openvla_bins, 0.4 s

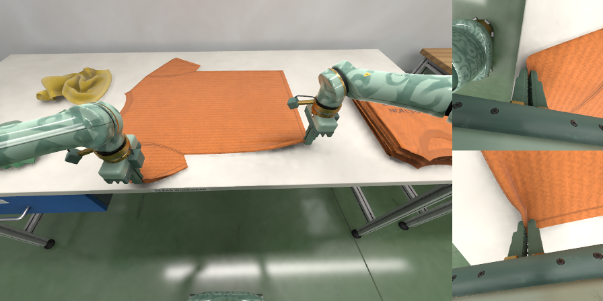R 265 -35 614, 0 62 79, 0 -79 62, 4. L -244 77 522, 1 61 79, 1 -79 61, 3. Base. Head 0 52. Camera 1283, 0 -62 -79

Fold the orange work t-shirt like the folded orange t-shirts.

128 145 101 128 128 128 0 127 140 99 128 128 128 0 128 128 128 128 128
